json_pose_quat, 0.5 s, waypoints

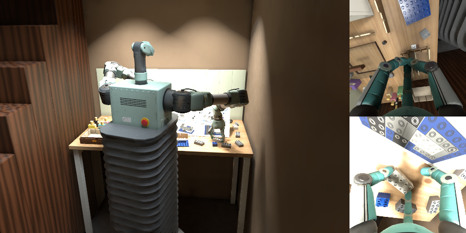R 546 -307 24, 16 -5 -99, 20 -98 8, 69, tips 0 -44 147, 34 20 146, -37 23 147. L 383 139 169, 0 0 -100, -85 -53 0, 0, tips 0 6 146, 7 -5 147, -7 -5 146. Base. Camera -1162 -662 810, 87 35 -34, 37 -93 -1
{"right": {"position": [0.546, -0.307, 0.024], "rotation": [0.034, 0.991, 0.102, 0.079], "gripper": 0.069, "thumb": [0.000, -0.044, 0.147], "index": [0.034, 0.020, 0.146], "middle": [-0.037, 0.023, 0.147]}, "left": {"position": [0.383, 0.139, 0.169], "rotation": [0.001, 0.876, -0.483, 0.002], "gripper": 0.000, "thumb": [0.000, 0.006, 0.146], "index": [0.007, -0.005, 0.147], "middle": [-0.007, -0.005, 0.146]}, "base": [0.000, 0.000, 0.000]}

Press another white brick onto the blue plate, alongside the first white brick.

{"right": {"position": [0.545, -0.307, 0.046], "rotation": [0.035, 0.991, 0.097, 0.080], "gripper": 0.050, "thumb": [0.000, -0.038, 0.146], "index": [0.031, 0.018, 0.146], "middle": [-0.031, 0.017, 0.146]}, "left": {"position": [0.384, 0.139, 0.169], "thumb": [0.000, 0.004, 0.145], "index": [0.002, -0.002, 0.145], "middle": [-0.004, -0.002, 0.145]}, "base": [0.000, 0.001, 0.000]}
